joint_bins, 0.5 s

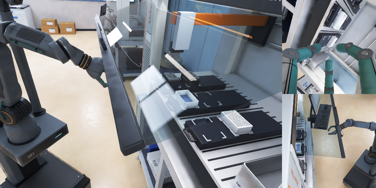R joints -17 0 101 35 39 -66, 547 252 204, 59 59 -55, 39 39 84, 36, tips 0 -26 147, 22 13 146, -23 13 147. Torso joints 389. Camera 952 -298 562, -40 75 -53, 86 50 6

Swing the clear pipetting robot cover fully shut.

170 97 112 124 190 104 65 128 128 128 128 128 128 128 128 128 128
